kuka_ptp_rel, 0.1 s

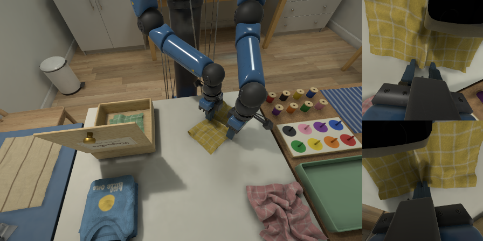R joints -38 7 75 0 -79 0, 395 33 14, 4 3 -100, 63 -78 0, 3. L joints -13 14 67 2 -82 -128, 492 109 19, -4 -3 -100, -63 78 0, 37. Torso joints 789. Base. Camera 824 -124 609, -58 4 -81, 12 99 -4

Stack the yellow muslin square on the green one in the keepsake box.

R: GRIP(4.7)
L: PTP_REL {A1 0.12, A2 -0.24, A3 0.24, A4 0.00, A5 0.00, A6 -0.12}
